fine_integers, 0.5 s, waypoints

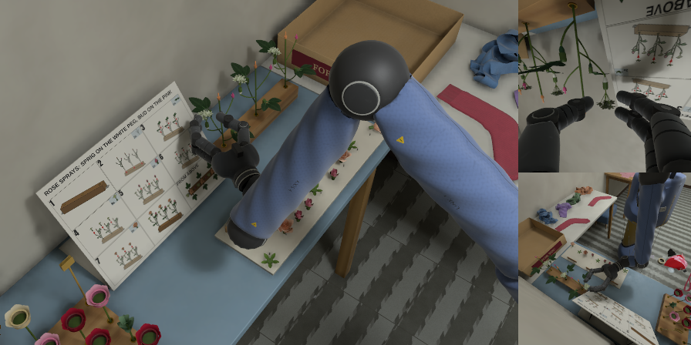R 516 -972 204, 14 -99 2, 99 14 8, 37, tips 0 -30 177, 15 29 178, -15 29 178. Base. Camera 730 -60 1183, -22 -58 -78, -94 35 0
51616,-97165,20394,11325,11956,-10563,3673,0,-3029,17660,1517,2893,17761,-1517,2894,17776,0,0,0

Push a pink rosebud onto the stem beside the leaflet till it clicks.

50553,-92379,20010,10972,12900,-9491,3658,0,-3023,17656,1517,2880,17767,-1517,2930,17754,-2,-3,-8
